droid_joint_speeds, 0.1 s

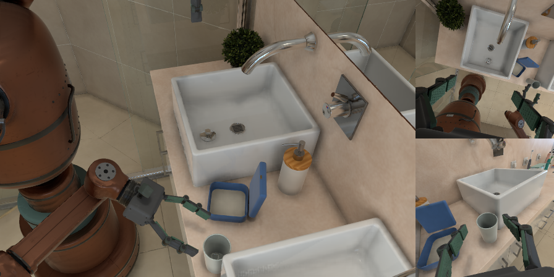R joints -12 71 -15 138 -8 -78 -96, 494 -518 978, 75 -49 -45, -50 -86 9, 96. L joints 141 18 -102 44 144 -103 53, 582 -88 1341, 0 0 -100, 0 -100 0, 138. Torso joints 397. Camera 426 -911 1749, 16 66 -73, 97 -24 0

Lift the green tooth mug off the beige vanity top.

[0.19, -0.17, 0.10, 0.00, 0.30, -0.33, 0.09, 0.30, 0.00, -0.01, 0.00, -0.02, 0.00, -0.01, 0.00, 0.00, -0.002]
